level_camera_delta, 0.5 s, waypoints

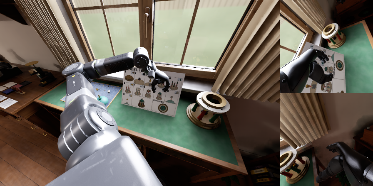R 605 384 115, -47 60 65, 83 4 56, 96, tips 15 -12 123, 21 106 124, 4 106 125, -13 107 122, -28 104 102. L 96 364 409, -3 100 0, -98 -3 -20, 46, tips 15 -16 124, 24 -77 125, 6 -77 125, -10 -41 66, -22 -39 60. Base. Head 54 41. Camera 583, -3 68 73, 100 5 0

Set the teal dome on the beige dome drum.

R500500499 L328507582500463497499t500500500r500500500l500500500 B500500500
